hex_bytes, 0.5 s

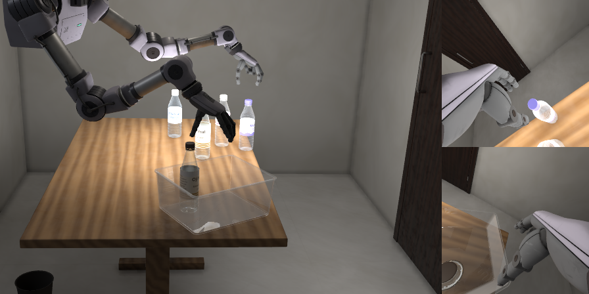R -7 528 1654, 0 100 0, 99 0 -12, 96, tips 15 -12 123, 26 105 124, 5 106 125, -16 106 122, -40 102 103. L 136 527 2408, 0 100 0, -100 0 -1, 65, tips 15 -7 125, 24 -87 126, 5 -87 125, -11 -40 66, -27 -38 59. Base. Camera 826, 1 32 95, 100 -4 0

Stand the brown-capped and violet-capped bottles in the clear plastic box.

80080080080080080000080080080080080080080080080080080080080080080080080080080080080052D800800800800800800800800800800800800800800800810866825
